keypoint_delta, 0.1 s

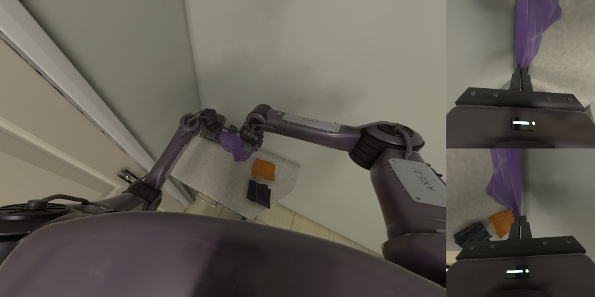R 139 597 411, 19 88 44, 41 -48 78, 3. L -16 597 485, 16 88 45, -42 47 -78, 2. Base. Head 9 57. Camera 1631, 0 84 54, 100 0 0

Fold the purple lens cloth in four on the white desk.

R502501498502498504498502497 L500501502500498503496502496 B500500500
